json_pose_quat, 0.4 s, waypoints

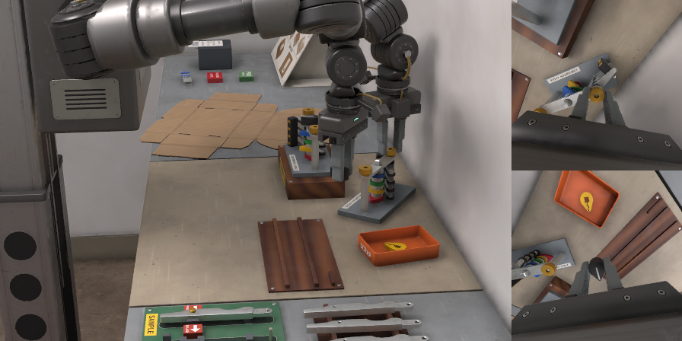R 499 -127 137, 0 0 -100, -58 -82 0, 26. L 628 58 112, 0 0 -100, 94 34 0, 26. Base. Camera 269 -1597 730, 4 93 -37, 100 -5 -2
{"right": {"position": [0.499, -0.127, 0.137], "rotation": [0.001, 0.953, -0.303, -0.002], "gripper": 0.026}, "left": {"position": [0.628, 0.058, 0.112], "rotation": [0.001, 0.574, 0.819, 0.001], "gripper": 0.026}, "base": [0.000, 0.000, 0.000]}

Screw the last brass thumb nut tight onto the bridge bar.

{"right": {"gripper": 0.000}, "left": {"rotation": [0.001, 0.864, 0.504, 0.000], "gripper": 0.016}}
